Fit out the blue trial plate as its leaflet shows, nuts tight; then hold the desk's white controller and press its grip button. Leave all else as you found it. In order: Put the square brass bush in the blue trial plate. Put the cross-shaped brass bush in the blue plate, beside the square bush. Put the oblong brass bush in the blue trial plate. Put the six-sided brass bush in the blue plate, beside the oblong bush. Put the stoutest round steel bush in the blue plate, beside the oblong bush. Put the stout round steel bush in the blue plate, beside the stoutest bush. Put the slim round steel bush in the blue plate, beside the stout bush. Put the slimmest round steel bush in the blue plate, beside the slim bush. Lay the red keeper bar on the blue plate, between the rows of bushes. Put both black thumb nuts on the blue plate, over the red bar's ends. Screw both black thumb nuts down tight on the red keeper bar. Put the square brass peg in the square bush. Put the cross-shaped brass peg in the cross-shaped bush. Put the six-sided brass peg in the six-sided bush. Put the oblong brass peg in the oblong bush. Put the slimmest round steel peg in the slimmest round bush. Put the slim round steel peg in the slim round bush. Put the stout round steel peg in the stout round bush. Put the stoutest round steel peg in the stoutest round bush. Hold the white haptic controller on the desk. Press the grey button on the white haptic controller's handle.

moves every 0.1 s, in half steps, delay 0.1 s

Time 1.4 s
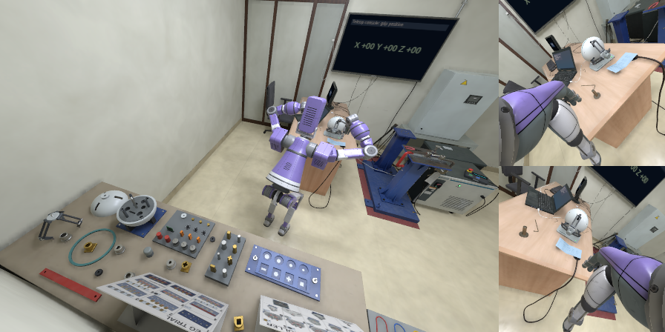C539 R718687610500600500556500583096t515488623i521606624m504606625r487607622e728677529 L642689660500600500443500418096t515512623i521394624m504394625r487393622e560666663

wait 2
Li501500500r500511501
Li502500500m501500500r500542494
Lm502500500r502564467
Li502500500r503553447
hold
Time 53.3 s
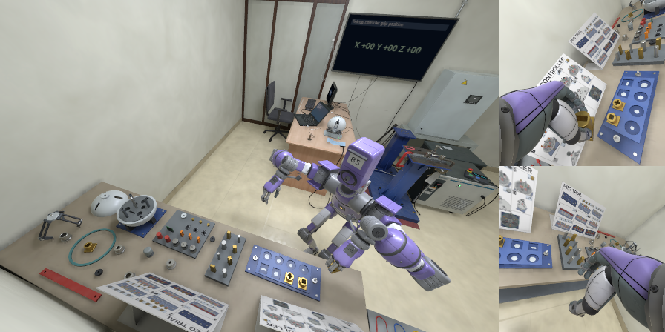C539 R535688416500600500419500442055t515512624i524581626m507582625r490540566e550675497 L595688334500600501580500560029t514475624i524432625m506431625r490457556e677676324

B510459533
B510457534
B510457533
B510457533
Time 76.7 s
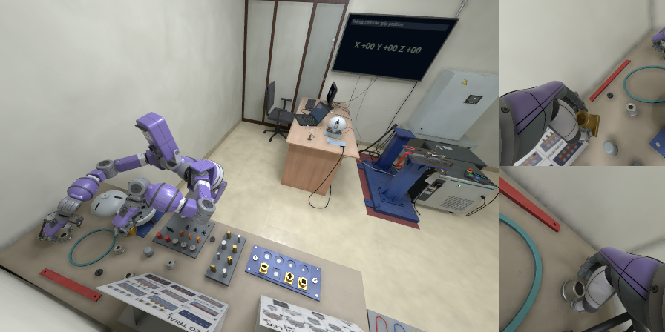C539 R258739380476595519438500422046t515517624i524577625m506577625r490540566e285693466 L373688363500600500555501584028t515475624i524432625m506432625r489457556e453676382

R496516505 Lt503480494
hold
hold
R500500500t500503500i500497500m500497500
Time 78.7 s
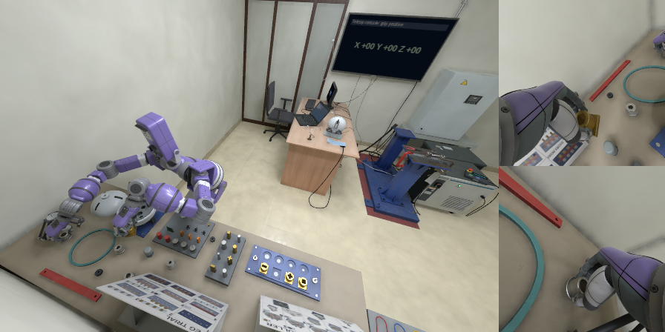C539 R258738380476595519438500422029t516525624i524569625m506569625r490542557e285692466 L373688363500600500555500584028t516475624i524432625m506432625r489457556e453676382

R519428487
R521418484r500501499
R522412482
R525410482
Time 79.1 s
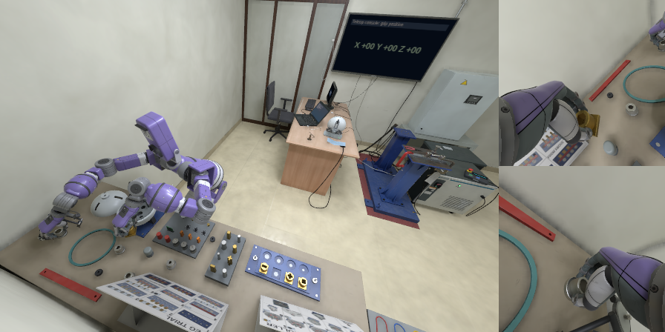C539 R262722377476595519438500421029t516525624i524569625m506569625r490543556e288685462 L373688363500600500555500584028t516475624i524432625m506432625r489457556e453676382

R524412486
R527412496500500497500e516452490
R533414514497500495500e505450509
R538428545494498492500
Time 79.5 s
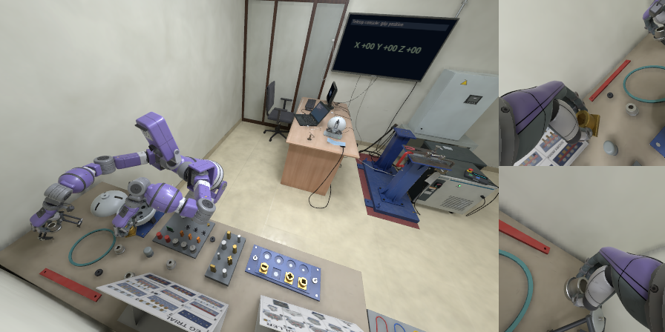C539 R268705376477596518438500421029t516525624i524569625m506569625r490543556e291675460 L373688363500600500555500584028t516475624i524432625m506432625r489457556e453676382

R542442571492496488500
R543458593490494484500
R544466601488494483500
R544470604488494483500e455504595
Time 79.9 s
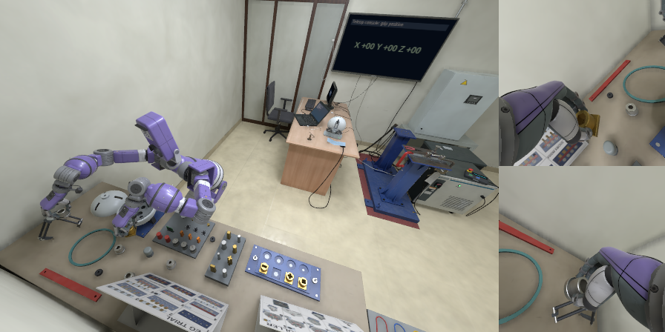C539 R277695392485598510441500419029t516525624i524569625m506569625r490543556e281674476 L373688363500600500555500584028t516475624i524432625m506432625r489457556e453676382

R544470601491494482500e466498591
R543472598491496482500 Lt500479494i498510497m500510497
R540474590492496485500
R529482568495496488500
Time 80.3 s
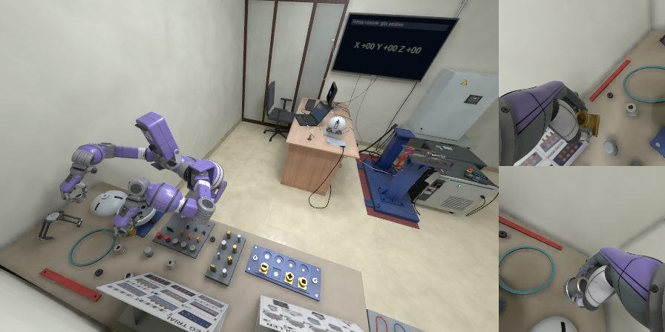C539 R287690412495600502444499417029t516525624i524569625m506569625r490543556e275674494 L373688363500600500555501584028t515475624i524432625m507431625r489457556e453676382

R520486548496498489500
R511494525
hold
hold
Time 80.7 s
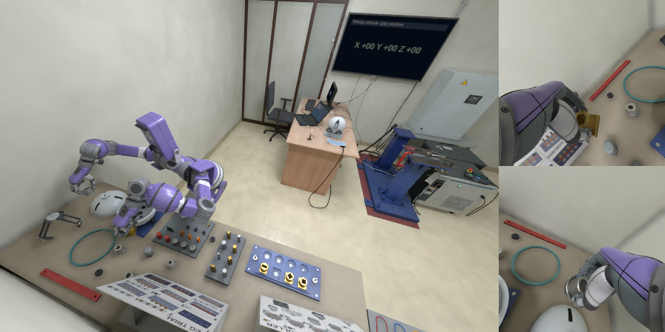C539 R290688418500600500445500417029t516525624i524569625m506569625r490543556e274675499 L373688363500600500555501584028t515475624i524432625m507431625r489457556e453676382

hold
B499502502
B496506508
B492511517
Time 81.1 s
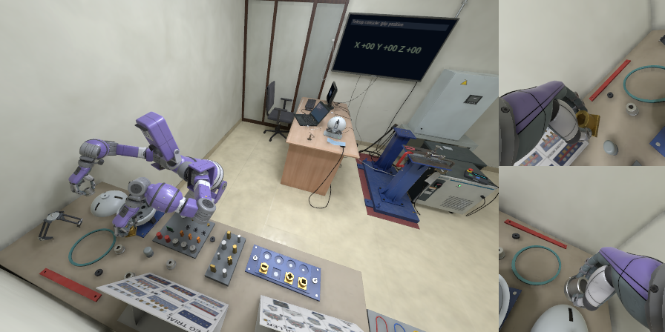C539 R291688417500600500446500416029t516525624i524569625m506569625r490543556e275675498 L375688363500600500554500584028t515475624i524432625m507431625r489457556e455676382

B487517526
Rt500519495 L504498501 B483523534
B479528541
Lt502480494 B476532547
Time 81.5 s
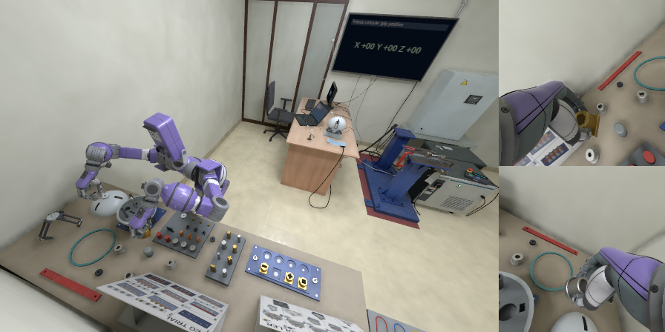C539 R310688408500600500453501412029t515525624i524569625m506569625r490543556e287675487 L398688362500600500546500589028t515475624i524432625m507431625r489457556e476676388

B473534551
B471536555
B471536556
B471536556
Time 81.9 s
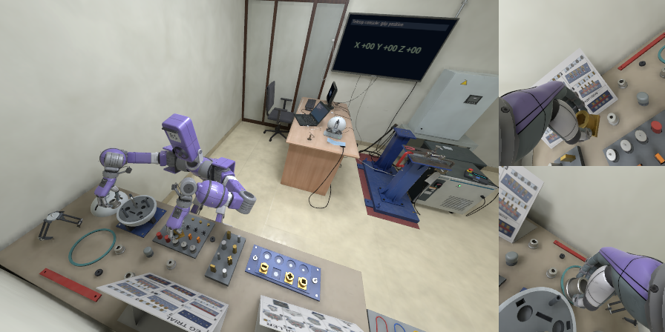C539 R344688397500600501467501405029t514525624i524569625m506569625r490543556e309675471 L438688364500600500532500595028t515475624i524432625m507431625r489457556e511676403

B474534551
B475533549
B478529543
B481525538
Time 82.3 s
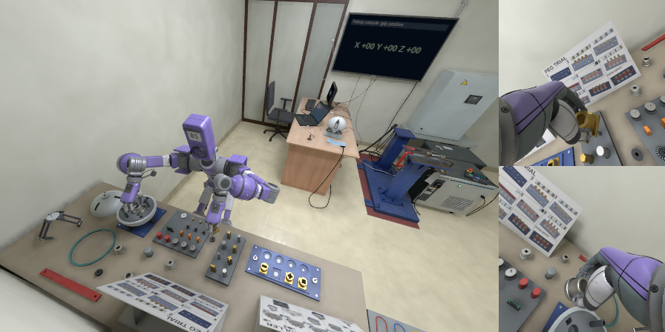C539 R376688391500600501481501402029t514525624i524569625m506569625r490543556e331675460 L474688372500600499519501598028t515475624i524432625m507431625r489457556e540676420

R499498502 B486519529
B490513520
B495507511
B500504507
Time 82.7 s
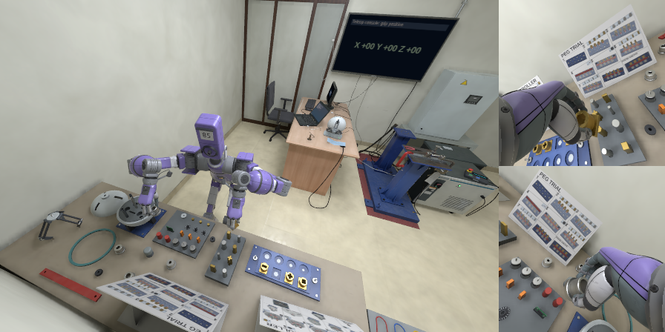C539 R391688390500600500487500401029t514525624i524569625m506569625r490543556e341675456 L490688378500600499512501599028t515475624i524432625m507431625r489457556e553676430

B507507513
B515514526
R505500497500498500500 B523522541
Rt503520495 L508502496502500501500t503479494i499510498m499511496 B529528552
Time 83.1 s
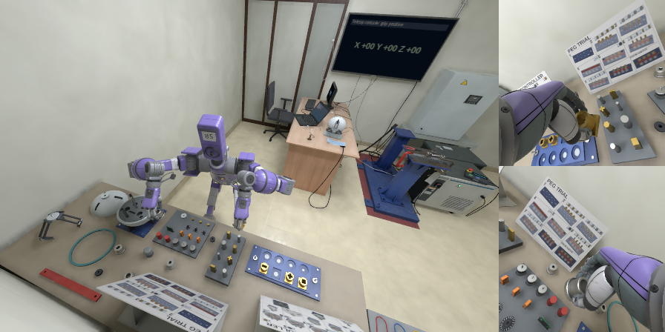C539 R403688380500600500494500400029t514525624i524569625m506569625r490543556e350675443 L502688375500600499506501600028t515475624i524432625m507431625r489457556e563676431

B534534562
B537537567
B538538570
B536537569
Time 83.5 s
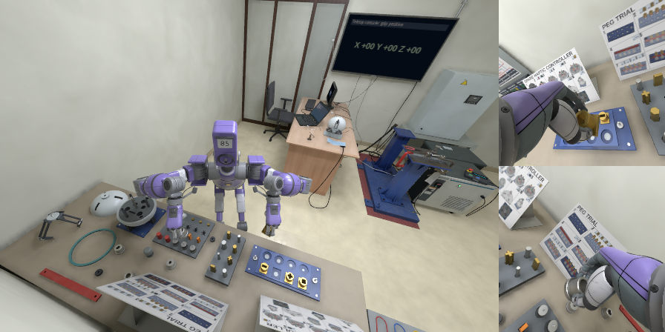C539 R443688356500600500513500401029t515525624i524569625m506569625r490543556e378675408 L542688369500600500487500599028t516475624i524431625m506432625r489457556e590676436

B534534564
L497496503 B530530556
B526525547
B519518534
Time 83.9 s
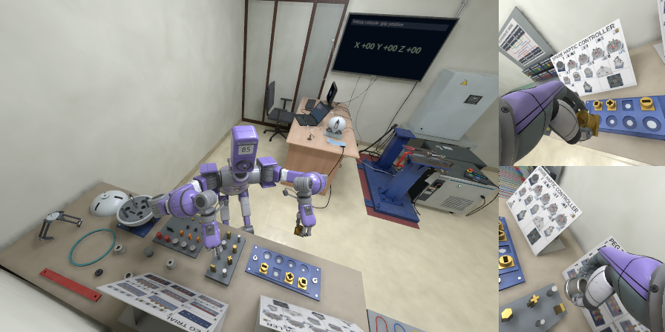C539 R484688341500600501531501405029t516525624i524569625m506569625r490543556e408675383 L579688372500600500470500595028t516475624i524431626m506432625r489457556e613676445

B511510520
hold
hold
R496498502 Lt501479494
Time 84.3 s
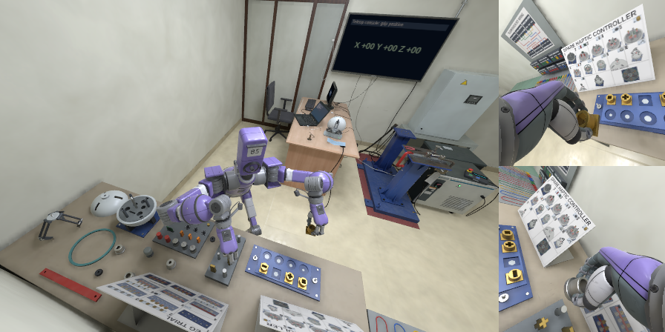C539 R488688340500600500533500405029t516525624i524569625m506569625r490543556e415675378 L583688373500600500468500595028t516475624i524431626m506432625r489457556e617676448

hold
hold
hold
hold
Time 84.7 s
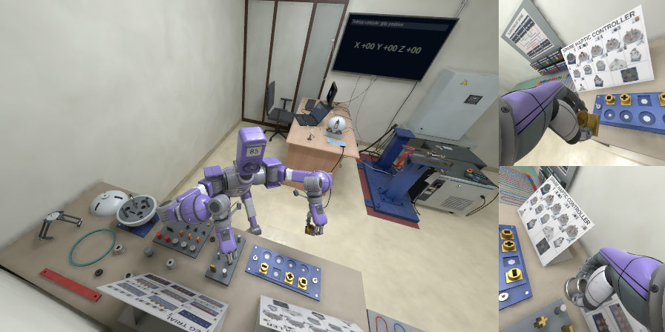C539 R488688340500600500533500405029t516525624i524569625m506569625r490543556e415675378 L583688373500600500468500595028t516475624i524431626m506432625r489457556e617676448

L494504495500508500500
L486510489500516500500
L478518482500526500500
L473522480500532500500
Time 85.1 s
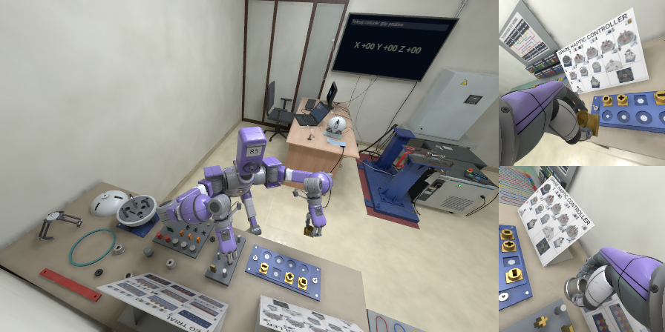C539 R488688340500600500533500405029t516525624i524569625m506569625r490543556e415675378 L580690371500600500477500597028t516475624i524431626m506432625r489457556e617678446

L469524474500538500500t500480494
Rt501519494i499490497 L468526473500538500500
L468526473500540500500
L468526473500540500500
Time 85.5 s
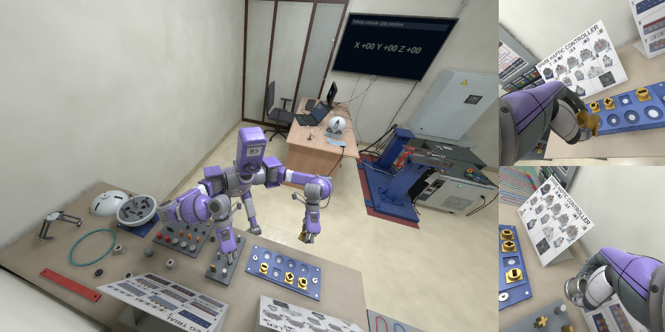C539 R488688340500600500533500405029t515525624i524569625m506569625r490543556e415675378 L574696365500600500504500600028t515475624i524432625m506432625r489457556e616681443

L468526473499540502500
L466528475499538502500
L468528473500538500500e491512480
L468526473500540500500
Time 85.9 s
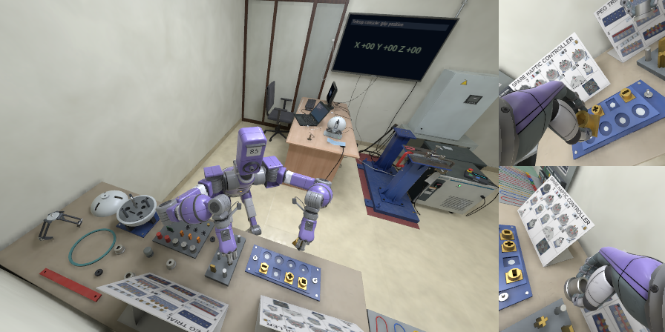C539 R488688340500600500533500405029t515525624i524569625m506569625r490543556e415675378 L567702360500600500532500595028t515475624i524432625m506432625r489457556e614685438

L468524473500538500500
L466528475500540500500
L468528473500540500500
L469526474498538499500
